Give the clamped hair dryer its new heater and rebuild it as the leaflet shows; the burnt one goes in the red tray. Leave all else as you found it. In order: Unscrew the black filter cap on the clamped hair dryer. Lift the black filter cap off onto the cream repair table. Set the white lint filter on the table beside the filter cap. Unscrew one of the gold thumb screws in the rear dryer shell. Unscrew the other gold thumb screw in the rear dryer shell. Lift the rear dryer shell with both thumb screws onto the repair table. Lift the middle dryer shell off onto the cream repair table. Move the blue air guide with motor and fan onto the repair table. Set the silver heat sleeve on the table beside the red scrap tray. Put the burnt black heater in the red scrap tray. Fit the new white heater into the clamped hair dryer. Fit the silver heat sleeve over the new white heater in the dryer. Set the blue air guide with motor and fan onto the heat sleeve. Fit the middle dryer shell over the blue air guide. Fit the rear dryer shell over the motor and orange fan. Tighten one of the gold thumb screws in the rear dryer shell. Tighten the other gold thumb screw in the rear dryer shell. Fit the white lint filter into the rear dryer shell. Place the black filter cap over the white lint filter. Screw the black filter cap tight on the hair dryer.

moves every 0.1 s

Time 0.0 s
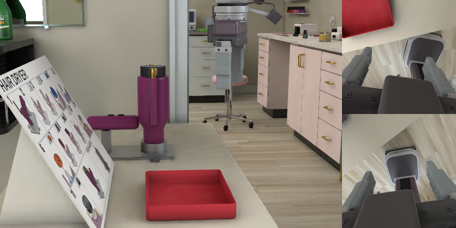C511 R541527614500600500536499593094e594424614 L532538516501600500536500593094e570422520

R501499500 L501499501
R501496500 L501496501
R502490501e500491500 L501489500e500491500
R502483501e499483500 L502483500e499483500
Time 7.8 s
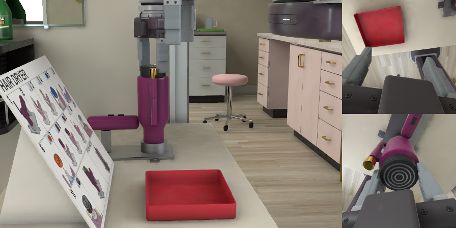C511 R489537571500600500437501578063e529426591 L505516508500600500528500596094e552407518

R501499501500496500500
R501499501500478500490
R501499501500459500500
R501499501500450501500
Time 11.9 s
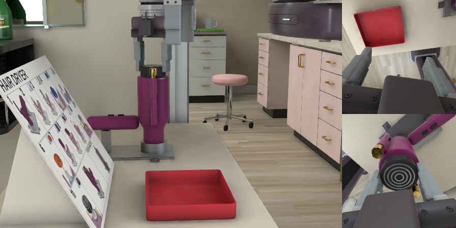C511 R489537571500600500405500531062e529426591 L505516508500600500527500596094e552407518

R501499501500447500500
R501499501500447500500
R501499501500448501500
R501499501500448501500
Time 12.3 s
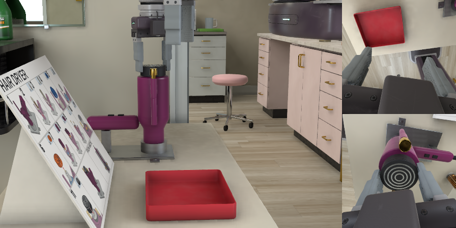C511 R489536571501600500412501452062e529426591 L505516508500600500527500596094e552407518

R501499501500447500500
R501499501500459500500
R501499501500481501500
hold
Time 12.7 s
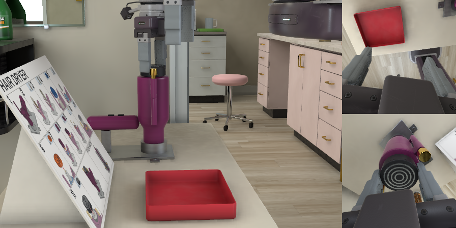C511 R489536571501600500451501413062e529426591 L505516508500600500528500596094e552407518

hold
R501499501500500500510
R501499501500500500509
R500499501500504501500
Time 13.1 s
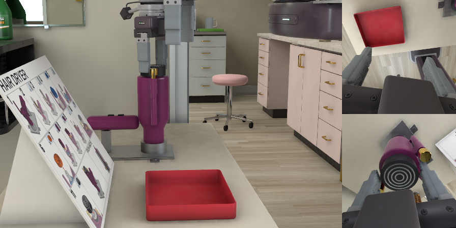C511 R489536571501600501452501412071e529426591 L505516508500600500528500596094e552407518

R501500500500522501500
R501500500500542500500
R501499501499551500500
R501499501499553500500
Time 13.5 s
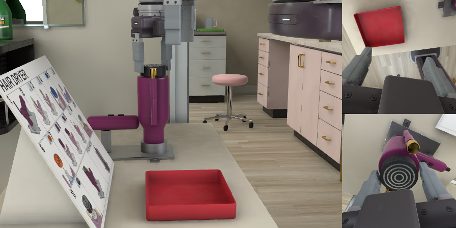C511 R489537571500600500420501440071e529426591 L505516508500600500528500596094e552407518

R501499501500553500500
R500499501500552500500
R501499500500553500500
R501499500500552499500
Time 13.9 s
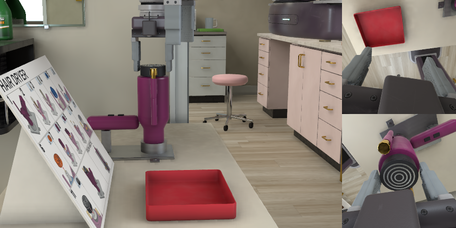C511 R489537571500600500404500527071e529426591 L505516508500600500528500596094e552407518

R501499501500552499500
R501499501500549500500
R501499501500530500500
R501499501500511500500
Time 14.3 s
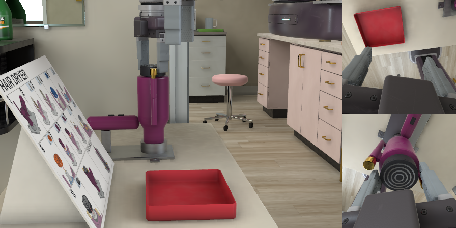C511 R489537571500600500441500581071e529426591 L505516508500600500528500596094e552407518

hold
hold
R501499500500499500485
hold
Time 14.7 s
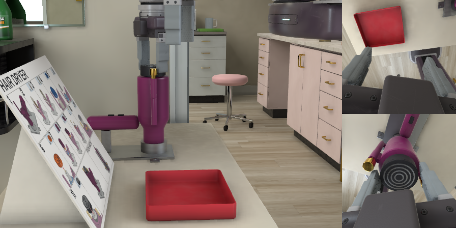C511 R489536571500600500442500581063e529426591 L505516508500600500528500596094e552407518

hold
hold
R501499501499496500500
R501499501499478500490
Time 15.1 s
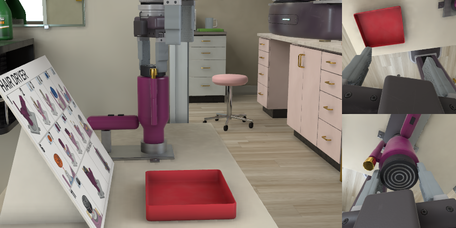C511 R489536571500600500440500580063e529426591 L505516508500600500528500596094e552407518

R501499501500458500500
R501499501500449500500
R501499501500447500500
R501499501500447500500
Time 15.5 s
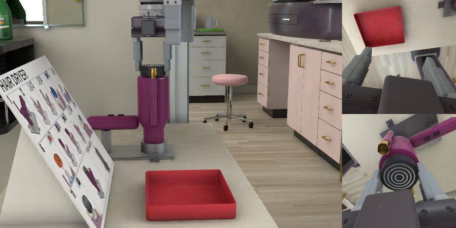C511 R489536571501600500401501510063e529426591 L505516508500600500527500596094e552407518

R501499501499448500500
R501499501499448500500
R501499501500447501500
R501499501500447501500e497498498 Le499501500
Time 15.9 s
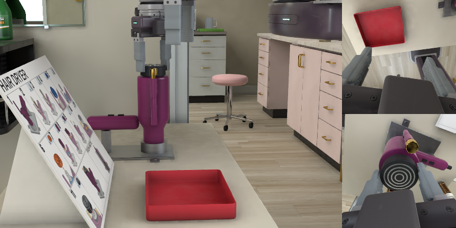C511 R489536571501600500424501436063e529426591 L505516508500600500528500596094e552407518

R501499501500451500500
R501499501500469500500
hold
hold
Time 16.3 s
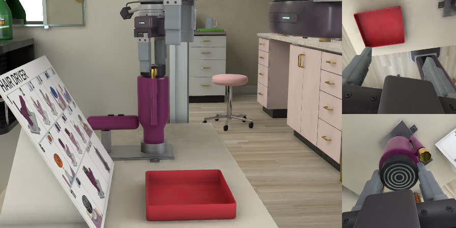C511 R489536571501600500452501412063e529425591 L505516508500600500528500596094e552407518

hold
R501499501500500501510
R501499501500500501508
hold
hold
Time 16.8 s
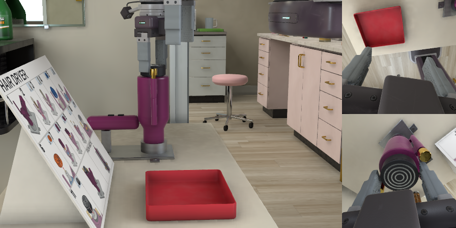C511 R489536571500600501452501412071e529425591 L505516508500600500528500596094e552407518

R501499501500512500500
R501499500499534500500
R501499500499548500500
R501499501500552499500
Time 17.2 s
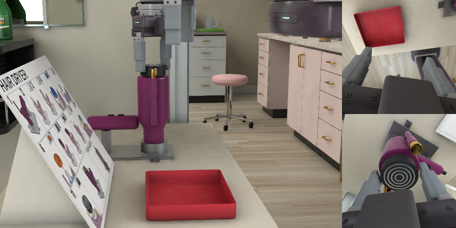C511 R489536571500600500419500441071e529425591 L505516508500600500528500596094e552407518

R501499501500552499500
R500500501500553500500
R501500501500552500500
R501499501500553500500
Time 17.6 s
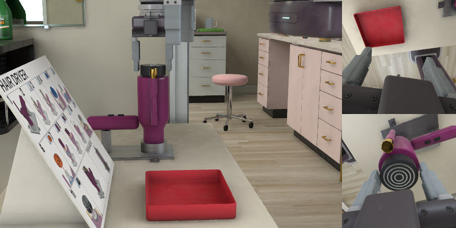C511 R489536571500600500400500507071e529425591 L505516508500600500528500596094e552407518

R501499500500552500500
R501499500500552500500
R501499501500540500500
R501499501500519500500
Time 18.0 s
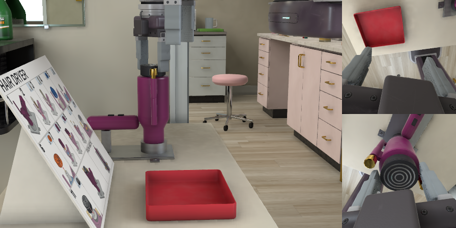C511 R489536571500600500438500579071e529425591 L505516508500600500528500596094e552407518

hold
R501499501499500500500
hold
R501499501500500500500
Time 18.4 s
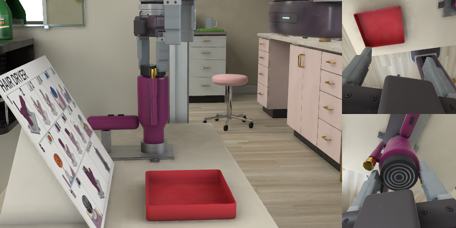C511 R489536571500600499442501581071e529425591 L505516508500600500528500596094e552407518

hold
hold
R501499500500500500486
hold
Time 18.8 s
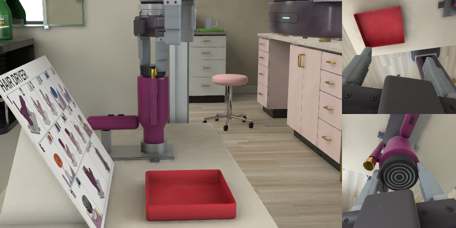C511 R489536571500600500442500581063e529425591 L505516508500600500528500596094e552407518

hold
hold
R501499501500488500500
R501499501500466500490
R501499501500452500500
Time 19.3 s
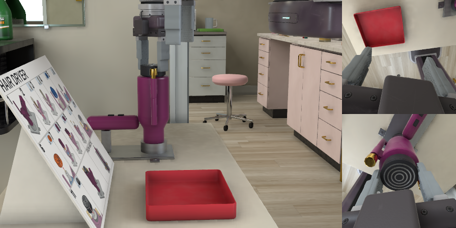C511 R489536571500600500424500565063e529425591 L505516508500600500528500596094e552407518

R501499501500448500500
R501499501500447500500
R501499501500447501500
R501499501500447501500
